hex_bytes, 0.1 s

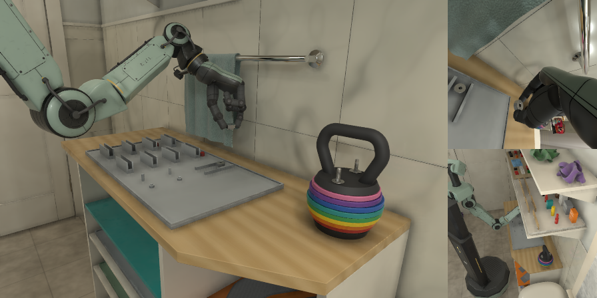R 19 169 818, 16 91 -39, 96 -4 28, 10, tips 19 36 148, 21 77 151, 8 52 84, -13 48 74. Base. Camera 345, 0 29 96, 100 -1 0

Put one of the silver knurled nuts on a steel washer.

6968AF7B97DD828843FFF8008008008008008007FD8017EF80080D7E2800800800
